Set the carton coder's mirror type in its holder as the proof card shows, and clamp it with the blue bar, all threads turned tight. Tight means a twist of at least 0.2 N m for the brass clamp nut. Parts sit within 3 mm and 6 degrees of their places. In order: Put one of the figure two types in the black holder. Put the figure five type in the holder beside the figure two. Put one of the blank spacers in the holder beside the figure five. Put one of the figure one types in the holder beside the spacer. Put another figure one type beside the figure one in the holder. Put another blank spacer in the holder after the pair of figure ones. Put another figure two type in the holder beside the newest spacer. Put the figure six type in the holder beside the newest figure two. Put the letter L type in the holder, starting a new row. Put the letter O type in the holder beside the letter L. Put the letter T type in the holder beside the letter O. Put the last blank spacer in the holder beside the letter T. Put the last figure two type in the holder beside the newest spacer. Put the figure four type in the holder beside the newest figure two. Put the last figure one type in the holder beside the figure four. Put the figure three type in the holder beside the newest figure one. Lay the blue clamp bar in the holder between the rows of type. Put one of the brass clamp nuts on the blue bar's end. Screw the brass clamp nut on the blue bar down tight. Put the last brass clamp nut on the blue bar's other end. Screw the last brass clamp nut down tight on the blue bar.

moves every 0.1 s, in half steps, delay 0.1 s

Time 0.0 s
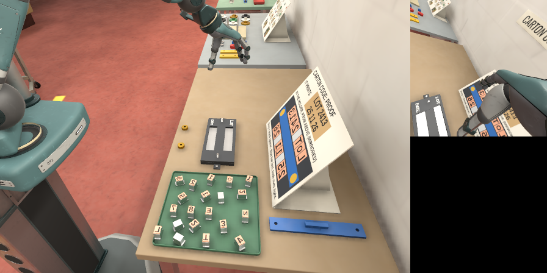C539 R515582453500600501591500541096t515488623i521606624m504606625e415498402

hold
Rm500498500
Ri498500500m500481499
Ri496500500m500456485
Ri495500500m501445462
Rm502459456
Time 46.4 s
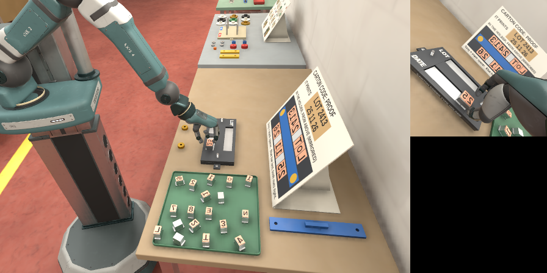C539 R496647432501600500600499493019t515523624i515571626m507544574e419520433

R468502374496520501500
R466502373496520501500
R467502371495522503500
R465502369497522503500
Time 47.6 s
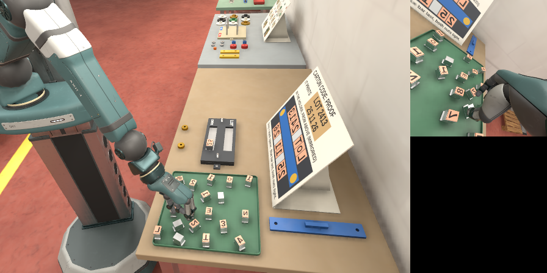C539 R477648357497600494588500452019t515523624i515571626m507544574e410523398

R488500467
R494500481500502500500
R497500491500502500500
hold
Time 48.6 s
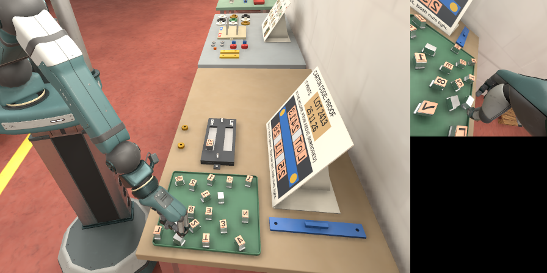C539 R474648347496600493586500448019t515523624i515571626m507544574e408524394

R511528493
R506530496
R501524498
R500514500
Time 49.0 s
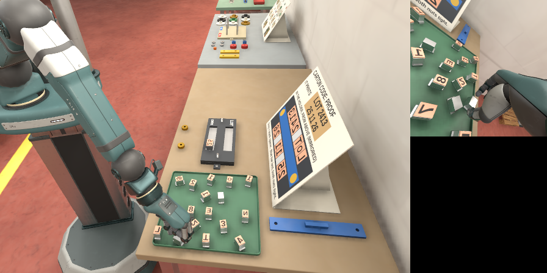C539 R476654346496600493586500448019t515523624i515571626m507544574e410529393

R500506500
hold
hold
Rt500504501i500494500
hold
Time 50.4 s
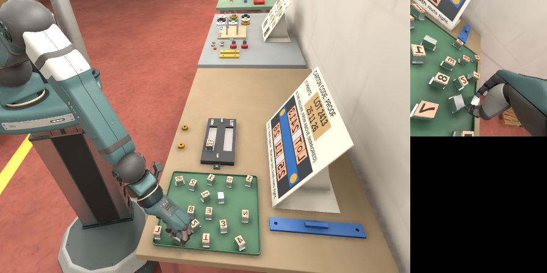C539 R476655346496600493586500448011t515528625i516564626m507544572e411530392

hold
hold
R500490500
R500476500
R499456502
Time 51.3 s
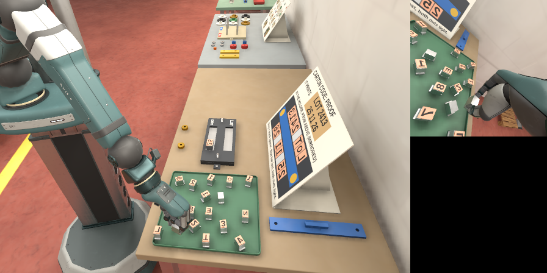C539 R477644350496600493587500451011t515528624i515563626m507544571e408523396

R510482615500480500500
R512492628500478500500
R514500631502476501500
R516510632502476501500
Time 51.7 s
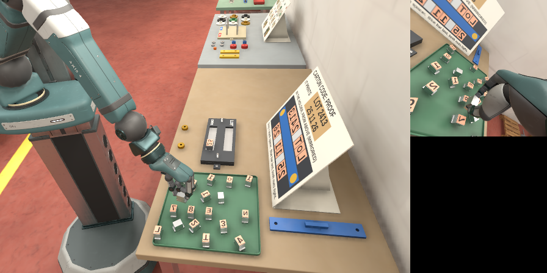C539 R479640373498600492593499463011t515528624i515563626m507544571e408515406

R516518632502474501500
R514524631502474501500
R514528629500474500500
R513530614500478500500
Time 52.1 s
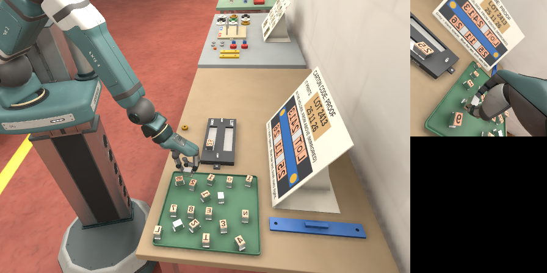C539 R481644399498600491598500481011t515528624i515563626m507544571e411514417

R510530592502482501500
R506530563502488501500
R503530537
R501532517500496500500
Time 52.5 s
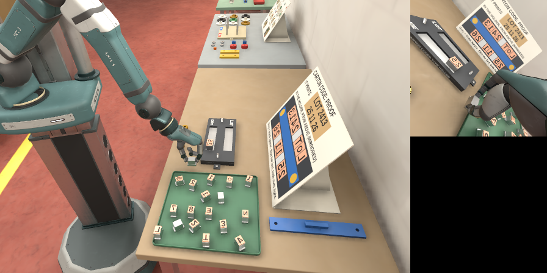C539 R483650415499600492600500492011t515528624i515563626m507544571e416518425

R502530507
R501522503
R500510500
hold
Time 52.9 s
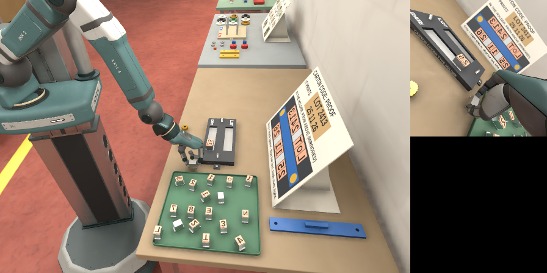C539 R483656416499600491600500494011t515528624i515563626m507544571e420522425

R500500500
hold
hold
R498500499503504499500
R498502499507510498500
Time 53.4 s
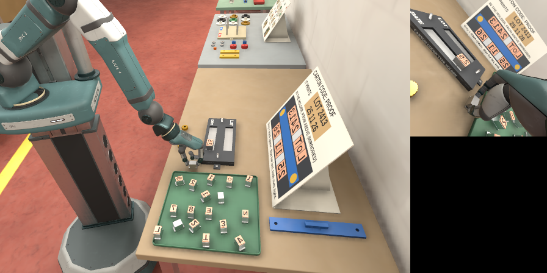C539 R483656416499600491600500494011t515528624i515563626m507544571e420522425

R499502497511516499500
R499502497515520499500
R499502496518528496500
R497502495523532495500
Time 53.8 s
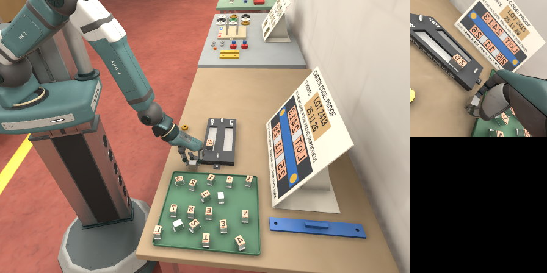C539 R483656416500600499599500483011t515528624i515563626m507544571e420523425

R497504495523536493500
R497504495522534490500
R499504497515522494500
R498502499
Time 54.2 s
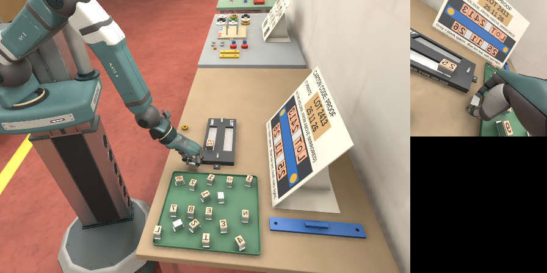C539 R483657416506599514592500460011t514528624i515563626m507544571e420523423

R498494499
R498480499
R500458500
R503442503
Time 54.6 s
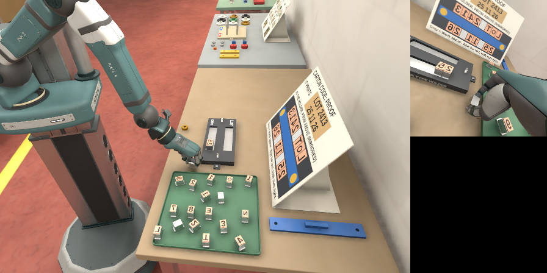C539 R483655416507598516590500457011t515528624i515563626m507544571e419522423

R510444520500494500500
R522454543498488499500
R541472575497480501500
R554488598497474501500
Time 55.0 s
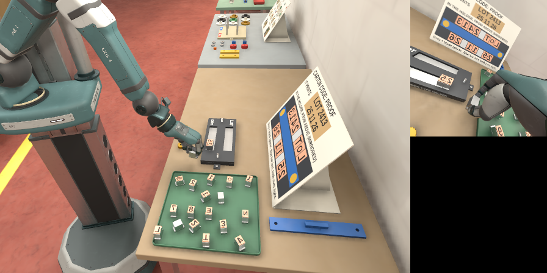C539 R485644420507598516592500461011t515528624i515563626m507544571e414515426

R558498610497472501500
R554500604497474501500
R541510581498482499500
R525522551500488500500
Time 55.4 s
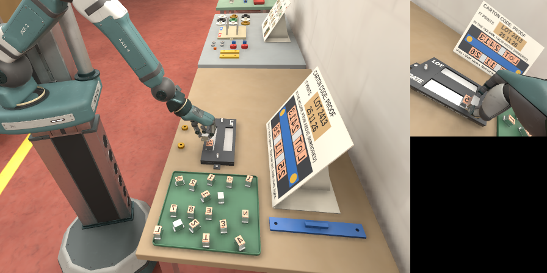C539 R496643440503599515598500478011t515528624i515563626m507544571e417518436

R511532523
R504532506
R498524499501500498500
R500512500
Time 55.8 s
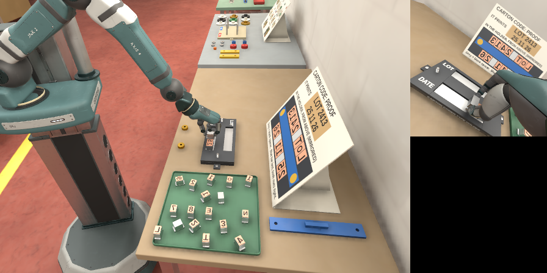C539 R500649446502599514599501483011t515528624i515563626m507544571e422523439

R498506499
hold
hold
R500498500
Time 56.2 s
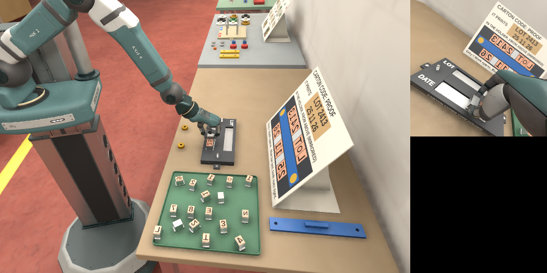C539 R500651446503599514599500483011t515528624i515563626m507544571e422524439

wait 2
R500500494500502500500
R501504490
R501510492501502498500
R499514496501502498500
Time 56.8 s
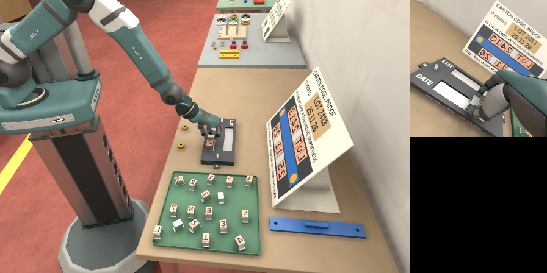C539 R500651445503599514598500482011t515528624i515563626m507544571e423525439

R497514497
R497510497
R499506497
hold
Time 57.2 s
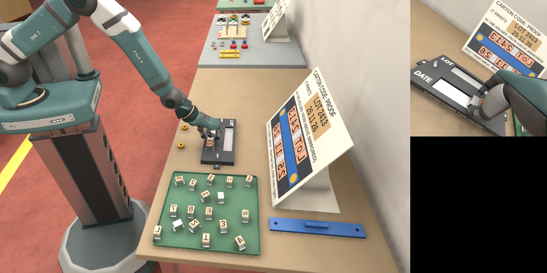C539 R500654445504599515598499482011t515528624i515563626m507544571e424526438

hold
Rt500502500i500498500
Rt500501500i500499500
Rt500499500i500501500
Rt500497500i500503500
Rt500495500i500505500
hold
Rt500499500i500504500m500500501
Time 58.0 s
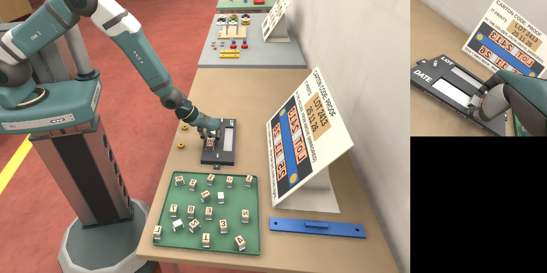C539 R500654444503599514598499482017t515524625i515567626m507544571e424527438

Rm500500502
hold
Rm500500502
R499496502
R501486504
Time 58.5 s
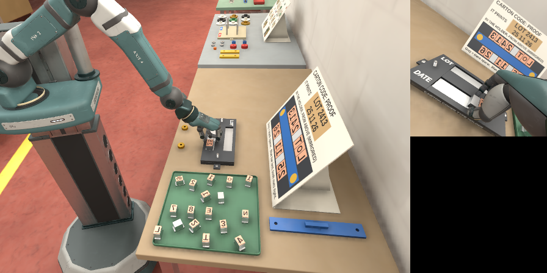C539 R500654444504599514598499482019t515523625i515570626m507544573e424527438

R501474504t500502499i500497499
R498466487497500501500t500504499i500496499m500500499
R496466461496502501500t500501500i500499500m499500501
R495478420495508503500t500502500i500498500m499500500
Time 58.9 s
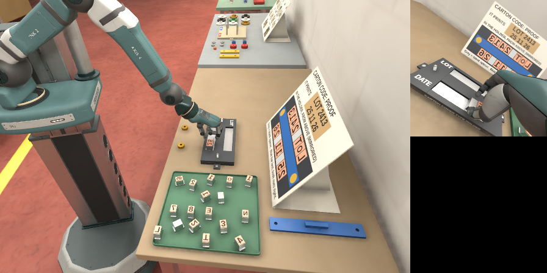C539 R500649444503599514598499482016t515525624i515568625m507544573e422523438

R493494386493512502500m500500499
R491502368492514504500m500500497
R490504364491514503500t500499500i499501500m500500501
R490502370491514503500
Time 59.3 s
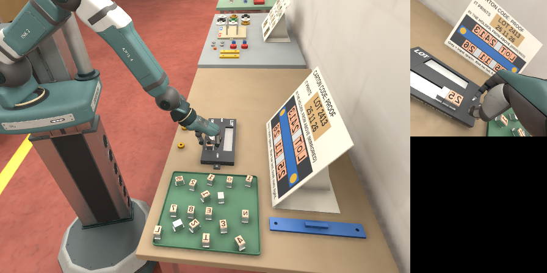C539 R498647424503600509597500474013t515527624i516567625m506544572e420521429

R491504381493512502500i500501500
R492502409495508503500
R495500439496506501500
R496498467
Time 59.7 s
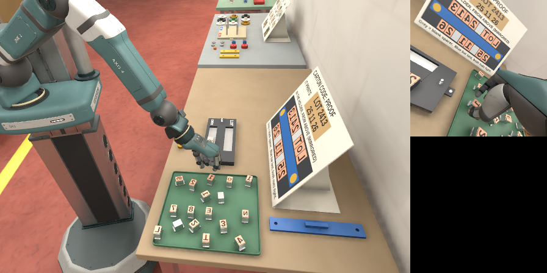C539 R497648401501600505594500467015t515526624i515568625m506543574e419523418

R497500484
hold
hold
R499500497
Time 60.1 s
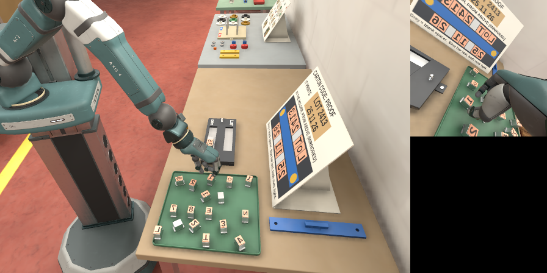C539 R496648396502600503594500465015t515526624i515568625m506544574e419523416

hold
hold
hold
R508510503500498500500
R515522505
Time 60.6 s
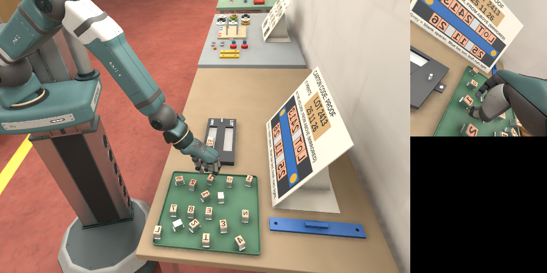C539 R496648396502600503594500465015t515526624i515568625m506544574e419523416

R513530504499498502500
R508528503
R501522503
R499514502
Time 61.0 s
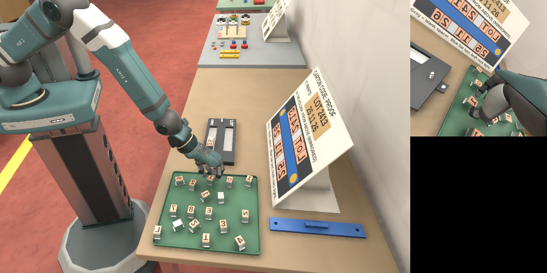C539 R499653397500600503594501467015t515526624i515568625m506544574e422528416

hold
R500502500
R500500500t500504500i499496500
hold
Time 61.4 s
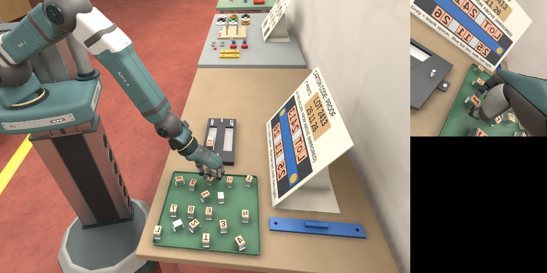C539 R499655397501600503594500467015t515526624i515568625m506544574e422529416

Rt500504500i500496500
Rt500504500i501495500
Ri501495500
Rt500503500i500495500
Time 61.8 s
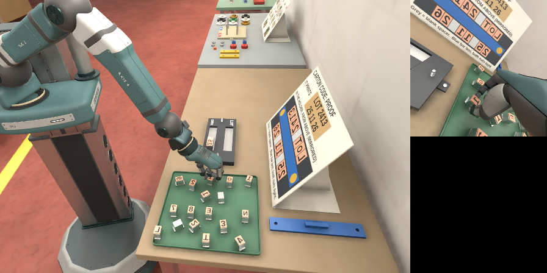C539 R499655397501600503594500467008t515530624i515563625m506544574e422529416

Rt500501500i500498500
Ri500498499m500500498
R500500500500500500500t500502499
Rt500504499i500496499m500500497
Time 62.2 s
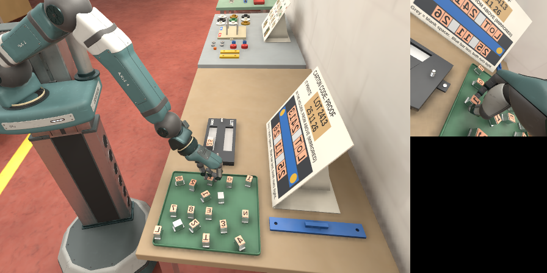C539 R499655397501600503594500467007t515530625i516561626m506544573e422529416

hold
hold
hold
R498488499
R497472501
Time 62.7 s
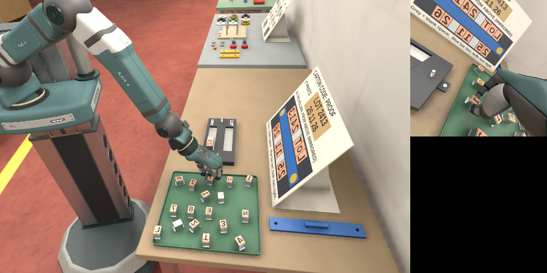C539 R499655397501600503594500467006t515531624i515561626m506544571e422529416

R499452502
R494442511500498500500
R479456539500494500500
R460482571500488500500
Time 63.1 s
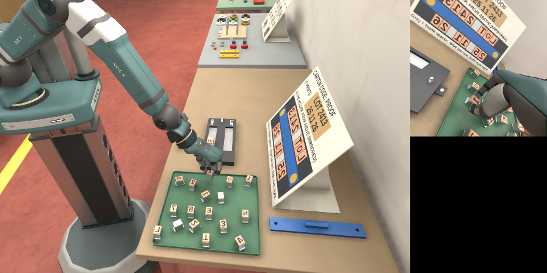C539 R498646398501600503594500467006t515531624i515561626m506544571e419523417

R445504598500484500500
R438514612500480500500
R440518613500480500500
R445522602501480503500
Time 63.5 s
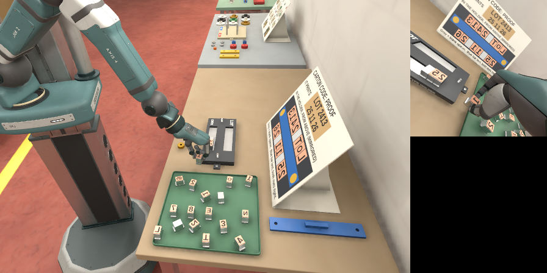C539 R488645415501600503597499477006t515531624i515561626m506544571e415517425

R462524576501486503500
R477528545502492501500
R491532522
R497534509500498500500
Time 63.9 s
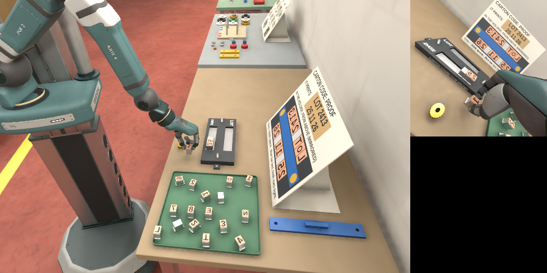C539 R480650431500600503599500487006t515531624i515561626m506544571e416516432

R501526504
R499514502
hold
hold
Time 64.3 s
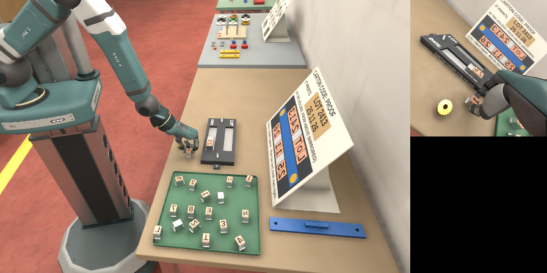C539 R479656432500600503599500488006t515531624i515561626m506544571e420520432

hold
R500502500504504499500
R500502500507510498500
R499502497511516497500
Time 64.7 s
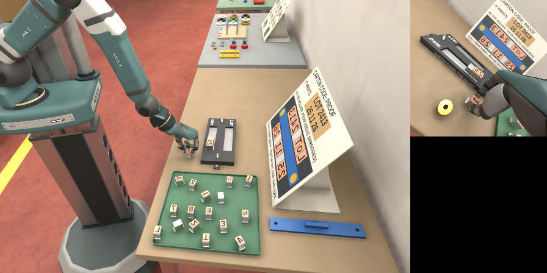C539 R479656432500600504599500487006t515531624i515561626m506544571e420521432

R497502497516524497500
R497504495523532495500
R496504494526536492500
R496504494527538490500
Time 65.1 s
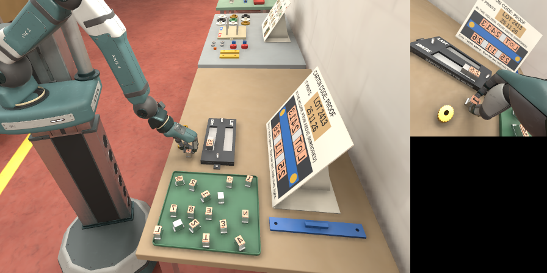C539 R479656432505599515596500471006t514531624i515560626m506544571e420521431

R496504494527538488500
R495504496528536484500
R493506496527534482500
R493506496528534478500t502503499m500500499
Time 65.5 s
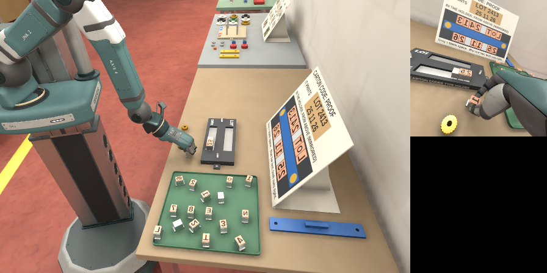C539 R479656432519593531585500447006t514531624i515560626m506544571e421523430

R493506496529532476500
R492508497528528473500
R492508497528526471500
R492508497529524470500
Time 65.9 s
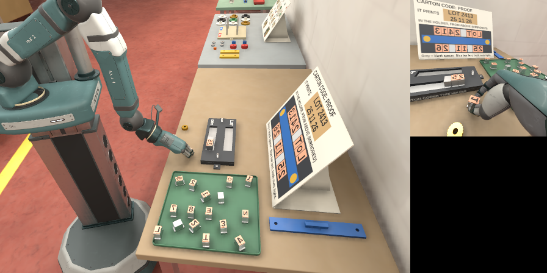C539 R479657431542581542571500430007t516531624i515560626m506544570e425529429

R494508498526520471500
R496506499515512480500
hold
hold
